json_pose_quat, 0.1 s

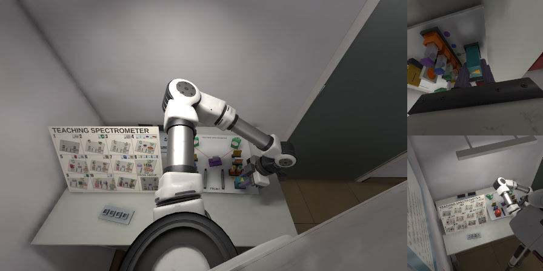R 445 -273 64, 16 40 -90, -93 38 0, 25. Base. Head -20 48. Camera 244 -27 653, 63 -23 -74, -34 -94 0
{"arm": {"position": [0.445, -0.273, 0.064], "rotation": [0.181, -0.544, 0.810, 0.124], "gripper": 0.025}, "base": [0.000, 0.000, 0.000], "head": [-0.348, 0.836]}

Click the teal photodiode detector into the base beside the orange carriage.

{"arm": {"gripper": 0.036}, "head": [-0.350, 0.837]}
